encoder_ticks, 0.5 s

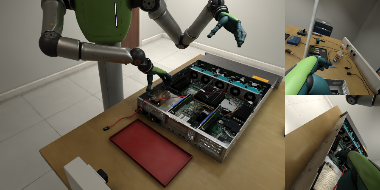R joints 72 -6 -101 86 88 -43 -52, 328 261 88, 22 20 -95, -69 72 -1, 96, tips 15 -23 117, 21 117 117, 4 117 119, -13 118 115, -29 114 95. L joints -19 37 67 130 69 -76 61, 372 509 359, 69 -50 -52, -60 -80 -3, 96, tips 15 12 123, 21 -106 124, 4 -106 125, -13 -107 122, -28 -104 102. Camera 1128 130 634, -81 6 -59, 6 100 1
2870,1979,899,3027,3053,1564,1453,96,15,-23,117,21,117,117,4,117,119,-13,118,115,-29,114,95,1829,2467,2806,3525,2832,1185,2740,96,15,12,123,21,-106,124,4,-106,125,-13,-107,122,-28,-104,102

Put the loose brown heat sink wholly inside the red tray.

2755,1970,961,2953,2982,1509,1381,96,15,-15,120,21,113,118,4,115,119,-13,115,117,-29,112,97,1829,2467,2806,3525,2832,1185,2739,96,15,12,123,21,-106,124,4,-106,125,-13,-107,122,-28,-104,102
